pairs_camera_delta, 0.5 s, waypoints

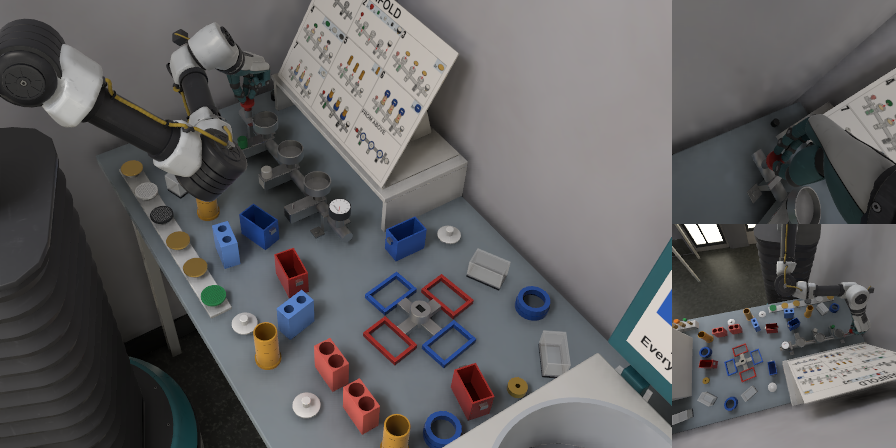R -199 -287 1718, 0 67 74, 50 -64 58, 6, tips 15 34 125, 24 57 126, 6 55 126, -10 40 66, -21 39 60. Base. Camera 1186, 0 -67 -74

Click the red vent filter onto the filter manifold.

position x=+0 y=+3 z=+3 grip=-6 thumb thumb_x=+0 thumb_y=+6 thumb_z=-1 index index_x=-1 index_y=-8 index_z=-1 middle middle_x=+0 middle_y=-5 middle_z=-1 ring ring_x=+0 ring_y=+0 ring_z=+0 little little_x=+1 little_y=+1 little_z=+0 | base forward=+0 left=+0 turn_left=+0.0
